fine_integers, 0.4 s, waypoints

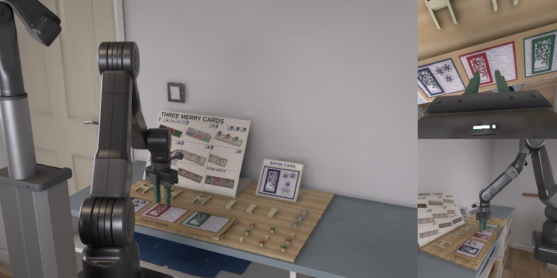R 495 125 63, 0 1 -100, -16 -99 -1, 34. Base. Camera -761 -711 756, 85 44 -30, 46 -89 -2
49535,12452,6311,-31244,2568,70,3400,0,0,0

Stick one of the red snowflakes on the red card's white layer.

49670,-2147,7137,-31012,5044,29,3400,-2,18,-1
